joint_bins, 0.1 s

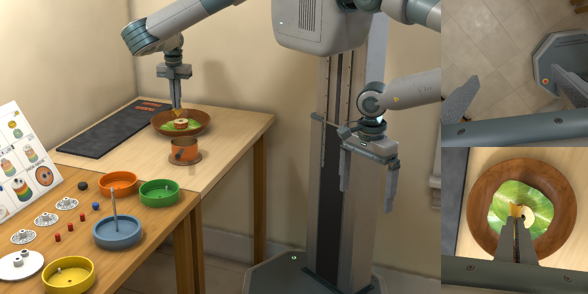R joints 68 14 125 119 -57 -77 1, 202 -584 95, 0 0 -100, -59 81 0, 4. L joints 1 84 -45 141 50 -69 62, 266 405 153, 0 0 -100, 0 -100 0, 128. Torso joints 901. Base. Camera 1279 1197 877, -53 -74 -42, -80 59 -3

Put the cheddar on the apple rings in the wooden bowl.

125 128 132 124 131 131 132 12 128 128 128 128 128 128 128 255 128 128 128 128
